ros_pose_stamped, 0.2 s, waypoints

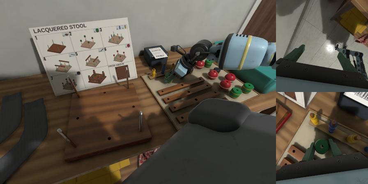R 487 -492 30, 45 21 -87, 43 -90 0, 45. L 303 548 156, 0 0 -100, 0 -100 0, 110. Base. Head -39 47. Camera 192 -50 463, 53 -43 -73, -63 -78 0
right_pose: {position: {x: 0.4867, y: -0.4925, z: 0.0300}, orientation: {x: -0.943, y: -0.215, z: -0.249, w: 0.056}}
right_gripper: {position: 0.0454}
left_pose: {position: {x: 0.3031, y: 0.5477, z: 0.1560}, orientation: {x: -1.000, y: -0.001, z: 0.000, w: 0.000}}
left_gripper: {position: 0.1100}
base: {forward: 0.0000, left: 0.0000, turn_left: 0.000}
head: {pan: -0.679, tilt: 0.819}

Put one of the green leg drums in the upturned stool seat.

right_pose: {position: {x: 0.4867, y: -0.4924, z: 0.0361}, orientation: {x: -0.942, y: -0.214, z: -0.252, w: 0.058}}
right_gripper: {position: 0.0000}
left_pose: {position: {x: 0.3039, y: 0.5475, z: 0.1569}, orientation: {x: -1.000, y: -0.001, z: 0.000, w: 0.000}}
base: {forward: 0.0002, left: 0.0003, turn_left: 0.001}
head: {pan: -0.678, tilt: 0.819}
